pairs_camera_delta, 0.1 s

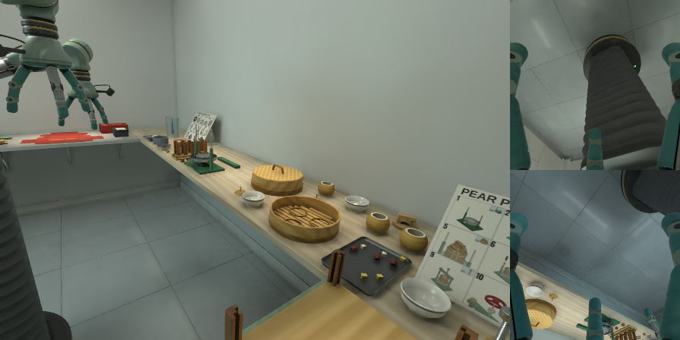R -471 -146 580, -5 95 30, -72 -25 64, 142, tips 0 -82 147, 71 41 147, -71 41 147. L -624 -175 916, -5 95 30, 73 25 -64, 142, tips 0 82 147, 71 -41 147, -71 -41 147. Base. Camera 490, 5 -95 -30

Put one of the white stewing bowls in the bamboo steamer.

R: position x=+4 y=+10 z=-7 rotation rx=+0.9 ry=+1.8 rz=+1.2 | L: position x=+0 y=+0 z=+0 rotation rx=+0.0 ry=+0.0 rz=-0.1
